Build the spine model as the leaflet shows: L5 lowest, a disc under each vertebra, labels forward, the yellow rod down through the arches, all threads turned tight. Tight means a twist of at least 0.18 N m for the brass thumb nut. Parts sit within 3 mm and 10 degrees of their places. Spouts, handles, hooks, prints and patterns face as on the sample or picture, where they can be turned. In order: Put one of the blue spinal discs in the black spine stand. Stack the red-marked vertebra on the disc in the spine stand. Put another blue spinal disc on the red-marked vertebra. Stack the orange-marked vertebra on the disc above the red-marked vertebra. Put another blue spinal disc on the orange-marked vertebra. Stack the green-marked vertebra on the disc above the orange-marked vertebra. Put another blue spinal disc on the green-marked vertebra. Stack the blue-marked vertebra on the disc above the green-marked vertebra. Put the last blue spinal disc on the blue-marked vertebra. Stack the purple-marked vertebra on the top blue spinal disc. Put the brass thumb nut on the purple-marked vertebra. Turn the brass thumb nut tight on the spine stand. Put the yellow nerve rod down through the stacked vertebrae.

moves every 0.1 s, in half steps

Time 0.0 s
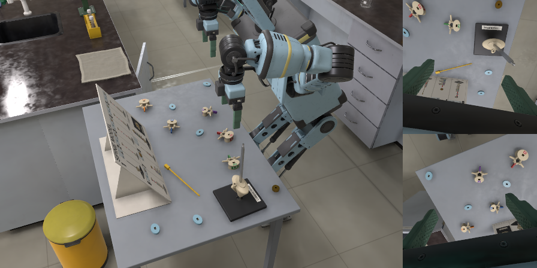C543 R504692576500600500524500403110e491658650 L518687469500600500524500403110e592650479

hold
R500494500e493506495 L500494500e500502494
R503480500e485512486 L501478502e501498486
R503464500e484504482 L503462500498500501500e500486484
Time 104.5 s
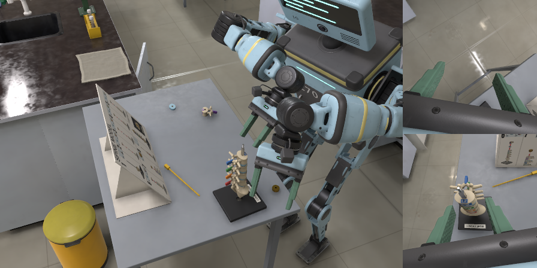C543 R531701457447575460440500580049e519652542 L536686386478587455410500545078e624652420

R455502582500468500500e427498611
R445516586500464500500e425516624
R445524583502464499494e433530627
R445524580502466499500e444538631
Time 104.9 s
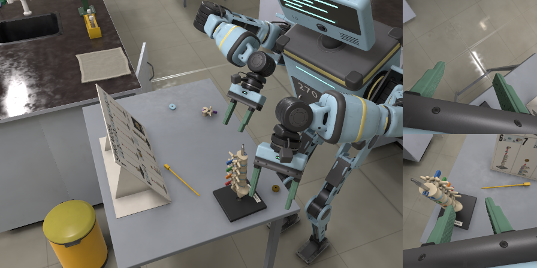C543 R519704475459575447421500561049e504655568 L536686386478587455411500545078e624652420

R444530578500466500500e457544633
R444532578500466500500
R445534580500466500500
R447536579500464500500
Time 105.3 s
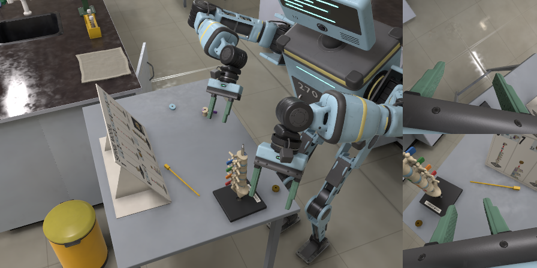C543 R507712493474574438408500538043e497666597 L536686386478587455411500545078e624652420

R447538579500464500500
R448538580500466500500
R449538579500466500500e527542598 Le500502500
R449540579500464500500e533536583
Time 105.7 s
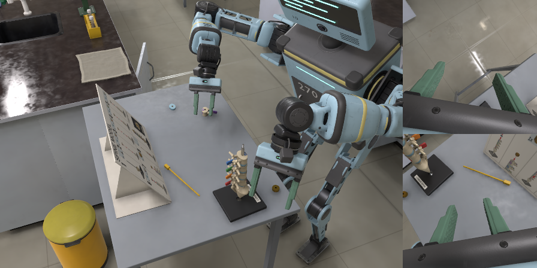C543 R496720510492574434401501513043e501678622 L536686386478587455411500545078e624652420

R451540580501464502500
R452542582501466502500
R455544582500464500500
R455542585500464500500
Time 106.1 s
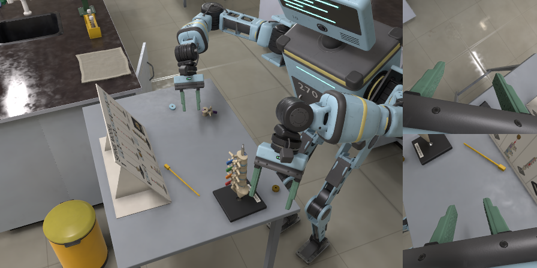C543 R485729529510574434401501486043e508685636 L536686386478587455410500545078e624652420

R457542585500464503500
R460540585500466503500
R459542587501474502500
R457540588500486500500
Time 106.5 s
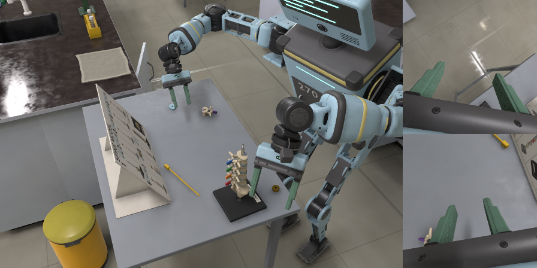C543 R476738548523574437406500465043e512689641 L536686386478587455410500545078e624652420

R459540589
R460540591501498502500
R463538588
R466536580
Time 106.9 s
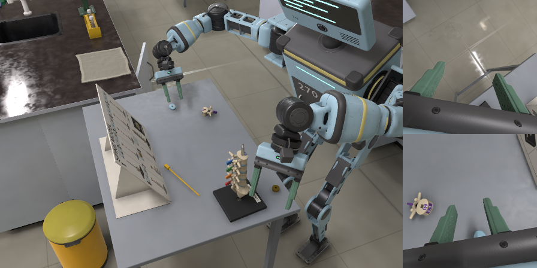C543 R467747567524574437407500464043e516691646 L536686386478587455410500545078e624652420

R473536566
R481536551
R489528533
R496512514
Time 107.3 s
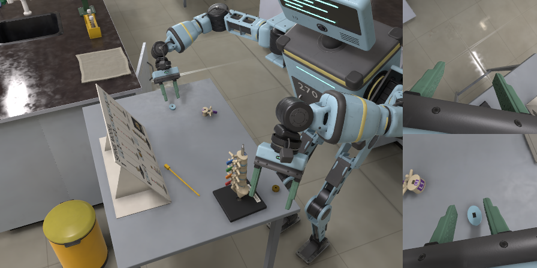C543 R464753577524574438407500464043e516692647 L536686386478587455410500545078e624652420

hold
R499500498
hold
R500512500
R502530499
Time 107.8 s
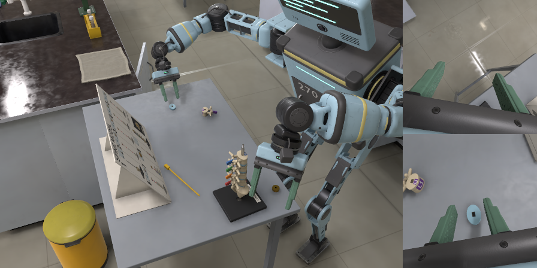C543 R463754577524574438407500464043e516693647 L536686386478587455410500545078e624652420

R502538499500498500500
R499534498
R499528498
R500522500e492494494
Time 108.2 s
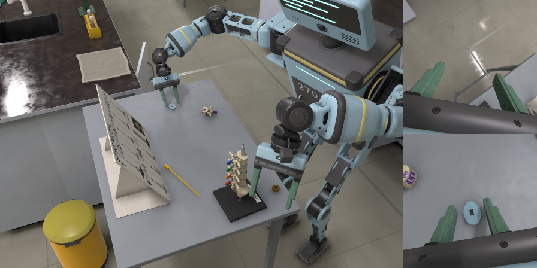C543 R463762577525574438407500463043e514694645 L536686386478587455410500545078e624652420

R501514502e496494495
hold
hold
hold
R500500500500500500460
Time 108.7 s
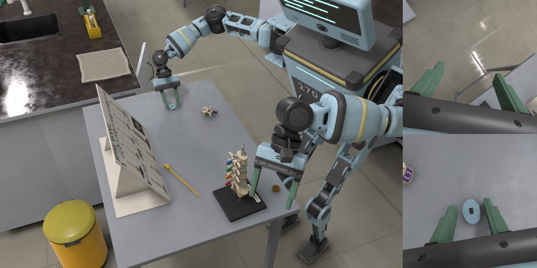C543 R464763577525574438407500463043e514693644 L536686386478587455410500545078e624652420

R500500500500500500460
R500500500500500500460
R499500498500500500472
R499496498
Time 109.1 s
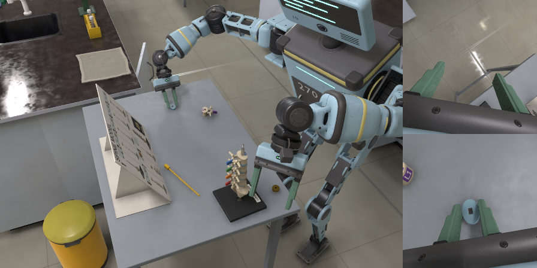C543 R463763577525574438407500463027e514693644 L536686386478587455410500545078e624652420

R500482500
R502464499
R504452486
R506448468
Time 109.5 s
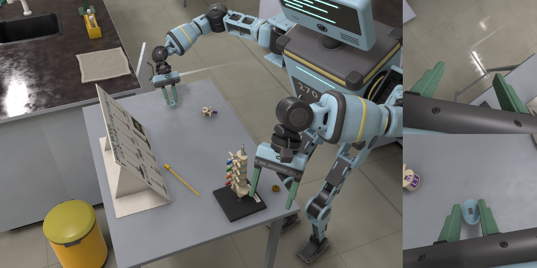C543 R464756575524574438407500463027e515692645 L536686386478587455410500545078e624652420

R514452440
R520456416
R525460404500498500500
R528460401
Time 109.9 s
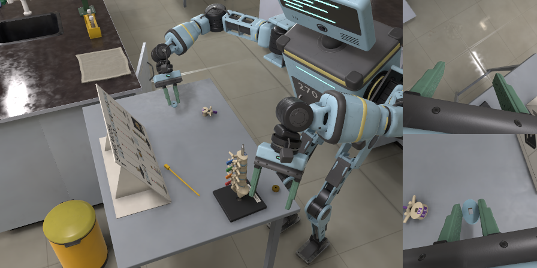C543 R468747559525575438407500463027e512691642 L536686386478587455410500545078e624652420

R529460403
R530462404499500498500
R532462403e472482458
R533460404500498500500e471476451
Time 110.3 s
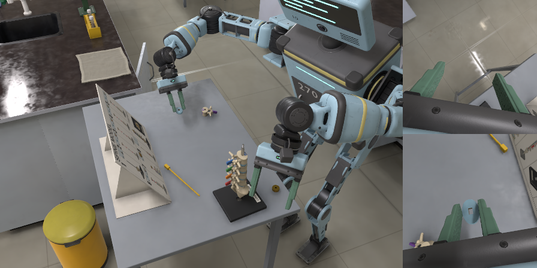C543 R475738537525574438407501462027e506688634 L536686386478587455410500545078e624652420

R535458406e472480450
R537458406e473480444
R540458409e477478446
R540452409e478474442
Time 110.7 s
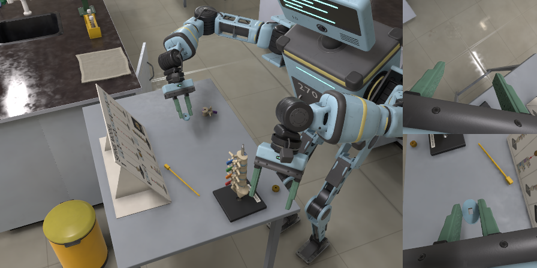C543 R483729517526575439408500462027e500683622 L536686386478586455410500545078e624652420

R544456411499498498500e479472433
R546456412
R547452414
R550452414
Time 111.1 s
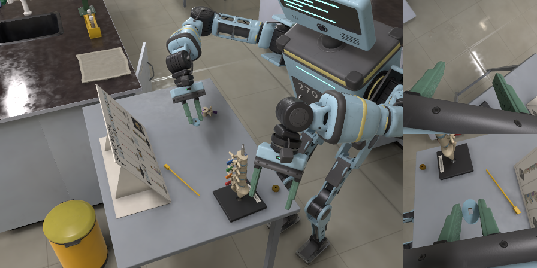C543 R493719498527575439408501461027e496677607 L536686386478587455410500545078e624652420

R551452416
R552452420498498501500e501460428
R555452420e506456428
R559450422
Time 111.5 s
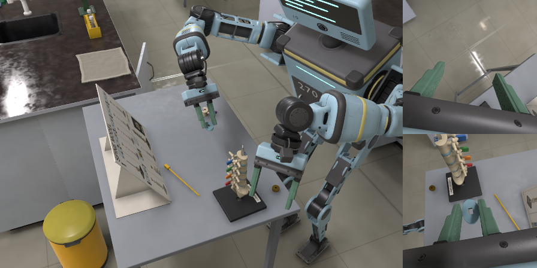C543 R505708479527574439408500460027e496669591 L536686386478586455410500545078e624652420

R562454425
R563450426
R563456432500498500500
R561462439
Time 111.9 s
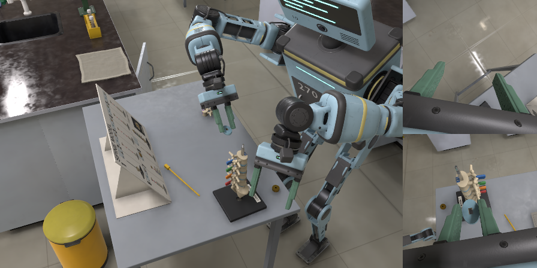C543 R519698463527575439409500459027e500661574 L536686386478587455410500545078e624652420

R553470451e523472451
R543478465e521474463
R524488482
hold
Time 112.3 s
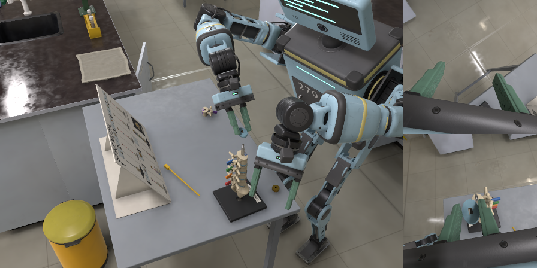C543 R528693455527575439409500459027e504656566 L536686386478587455410500545078e624652420

hold
hold
R498502483
R499502466
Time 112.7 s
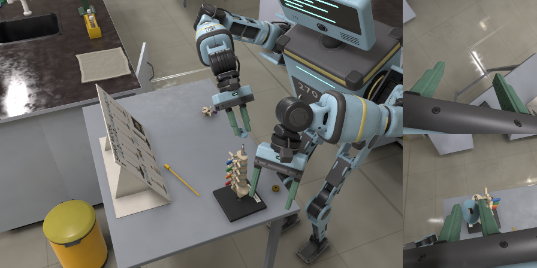C543 R528693454527574439409500459027e504657564 L536686387478587455410500545078e624652420

R500504460
R499504466500502500500
R500504482
R500506494
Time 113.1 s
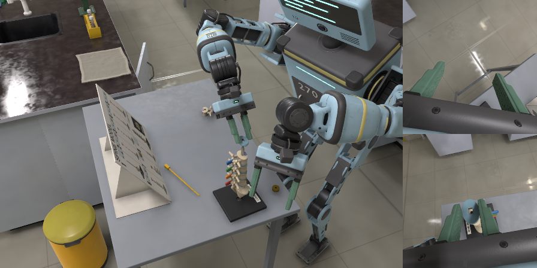C543 R528694447527575439408501460027e506658558 L536686386478587455410500545078e624652420

R498510501
R498512501
R500514500
R500514500
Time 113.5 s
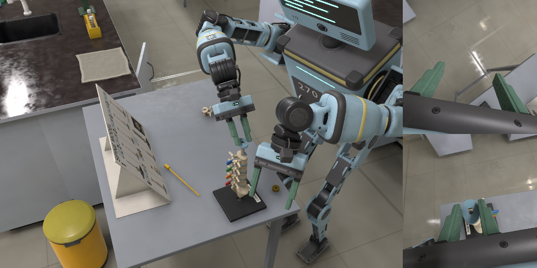C543 R528697447527574439408501460027e506659558 L536686386478587455410500545078e624652420

R500516500
R500516500
R500518500
R500520500
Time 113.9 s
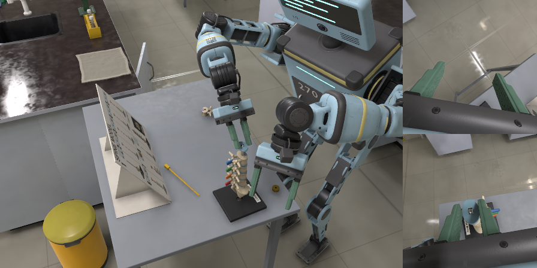C543 R528700447527575439408500460027e505661558 L536686386478587455410500545078e624652420

R500522500
R497524500
R499522498
R497520500
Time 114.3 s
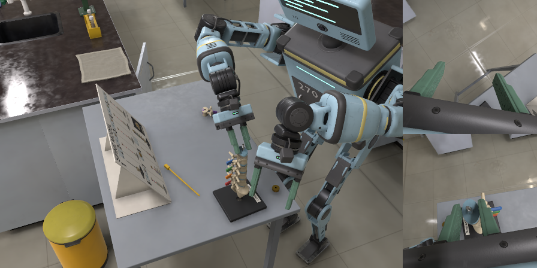C543 R528705447527574439408501460027e504663558 L536686386478587455410500545078e624652420

R497516500
R497514500
hold
hold
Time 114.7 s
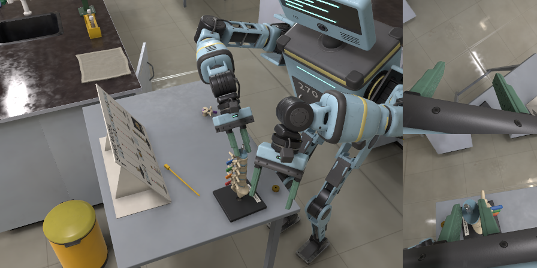C543 R528707447527574439409500460027e504664558 L536686386478586455410500545078e624652420

hold
R499504498500500500511
hold
hold
hold
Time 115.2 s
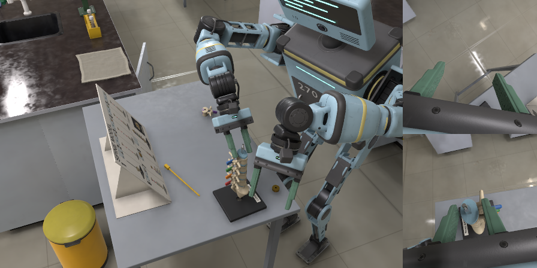C543 R528708447527574439408501460038e504664558 L536686386478587455410500545078e624652420

R499490508
R492476521
R485460534
R481450546500496500500e494474542
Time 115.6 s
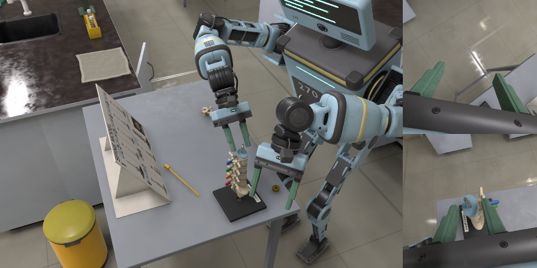C543 R526703451527574439408500460038e503662562 L536686386478587455410500545078e624652420

R479464564500488500500e485492559
R476498585500478500500
R475528596500470500500
R476540598502468499500
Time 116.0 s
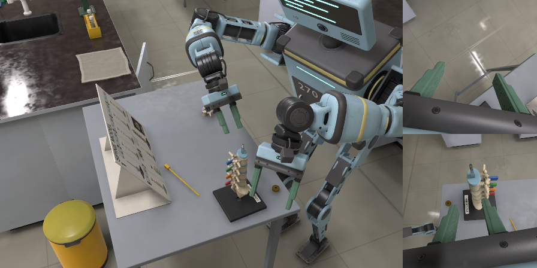C543 R521701468536574443415500447038e498666577 L536686386478587455410500545078e624652420

R478544596503468500512
R478546596501468502500
R478546596500468500500e492538563
R476544598502468499500e497532564
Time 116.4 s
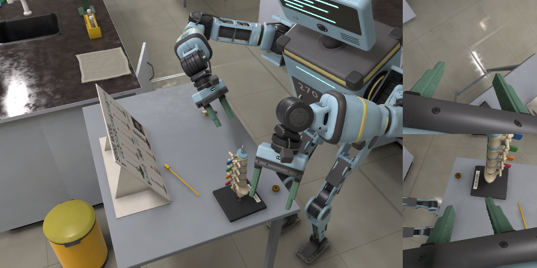C543 R516711490548574454431500428050e495675593 L536686386478587455410500545078e624652420

R478544599502468499500e500530558
R478544599500466500500
R479546598500466500500
R479544598500468500500
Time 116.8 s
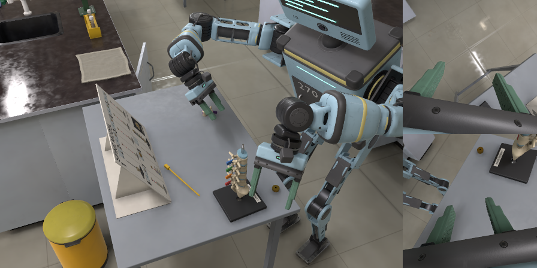C543 R511720511558574467450500413050e495682606 L536686386478587455410500545078e624652420

R479544601503468500500
R481544599503468500500
R479546598500468500500
R479546598500468500500e514512543
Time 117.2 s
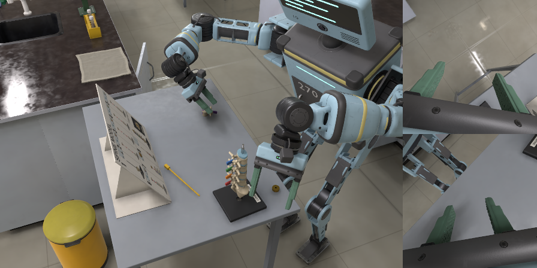C543 R506730533565574482473500404050e498688616 L536686386478587455410500545078e624652420

R482546598501468502500e513508536
R483548600501468502500e513512533
R485550593500470500500e514512531
R487552586502472499500
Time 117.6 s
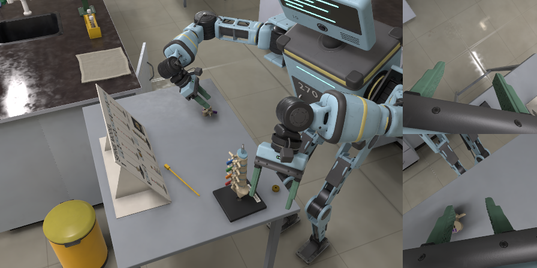C543 R502741555567574497496500400050e501690625 L536686386478587455410500545078e624652420

R490548570501474502500
R494548551501478502500
R497534530500486500500
R498516513
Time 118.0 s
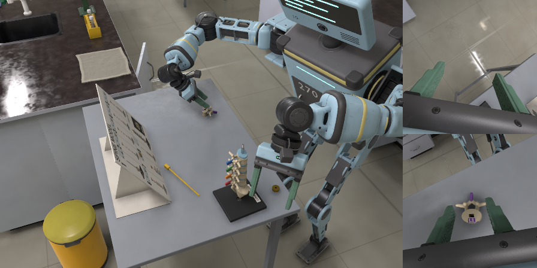C543 R501750566567574508512500401050e503693628 L536686386478587455410500545078e624652420

hold
R500500497501500502500
hold
hold
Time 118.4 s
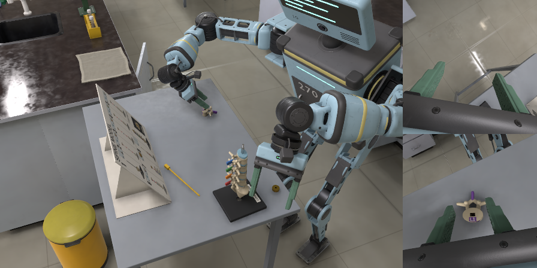C543 R501751567566574509512500401050e503693627 L536686386478587455410500545078e624652420

hold
R500518503
R500538506
R500540503
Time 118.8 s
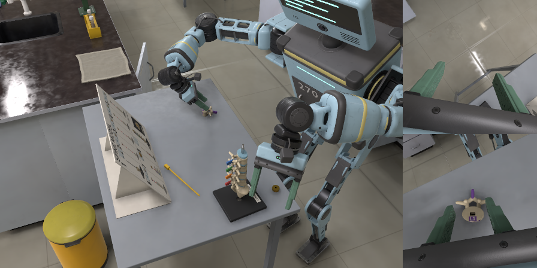C543 R501755567566574508512500401050e503694627 L536686386478587455410500545078e624652420

R500532500500498500500
R500524500
R500518500
hold
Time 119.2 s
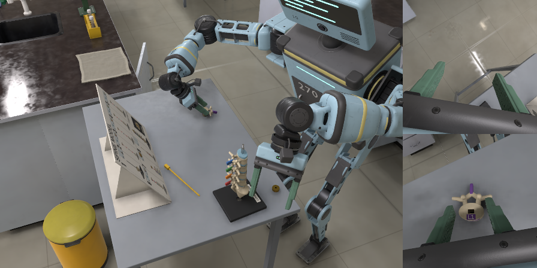C543 R501760567566574509513500401050e502696626 L536686386478587455410500545078e624652420

R500502500
hold
hold
R500500500500500500460
R500500500500500500460
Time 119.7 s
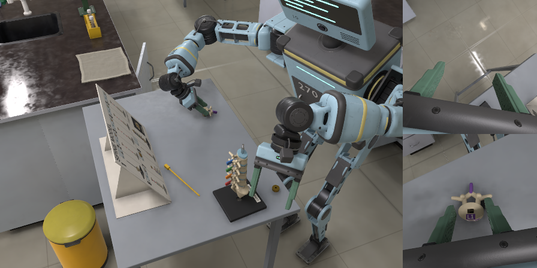C543 R501761567566574509513500401039e502696626 L536686386478587455410500545078e624652420

R500500500500500500461
hold
R500490500
R500474500
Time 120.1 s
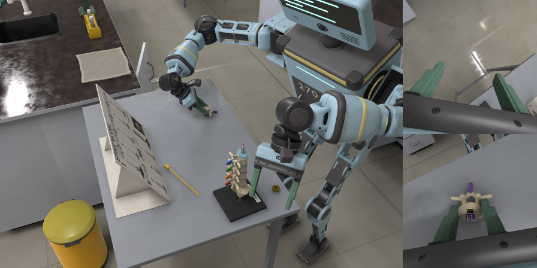C543 R501760567566574509513500401036e502696626 L536686386478587455410500545078e624652420

R502456496500506500500
R502444487500514500500
R506442476500522500500e504478510
R508444464499530498500
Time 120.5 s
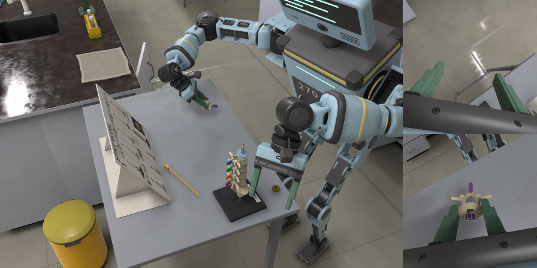C543 R501749564566575503503501400036e503693629 L536686386478587455410500545078e624652420

R509444455499534498500
R509446452500536500500
R512448450500538500500
R511450448499538498500
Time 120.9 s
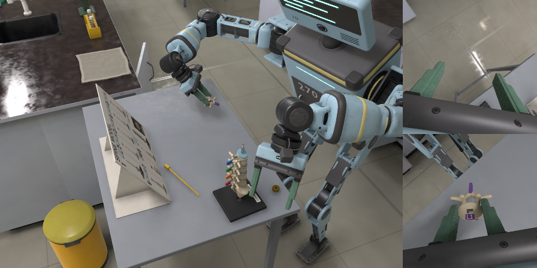C543 R503737554565575485476501403036e504690631 L536686386478587455410500545078e624652420

R509450447499536498500
R509452447500536500500
R508452445500536500500
R508454445499536498500
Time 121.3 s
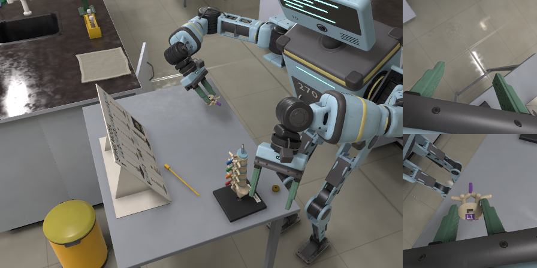C543 R505726542558575467451501413036e505688631 L536686386478587455410500545078e624652420

R508454445499536498500
R508454445500536500500e498480494
R508456445500536500500e498478494
R507458444500536500500
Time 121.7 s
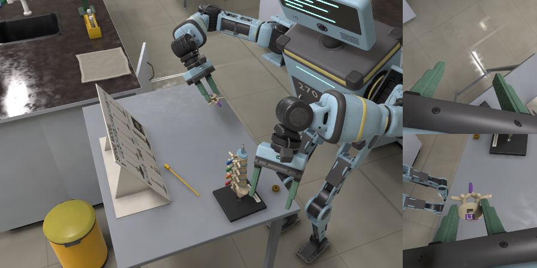C543 R507716530547575453429500430036e504684630 L536686386478586455410500545078e624652420

R508460445500536500500
R507458444500536500500
R507458444500536500500
R507458444499536498500
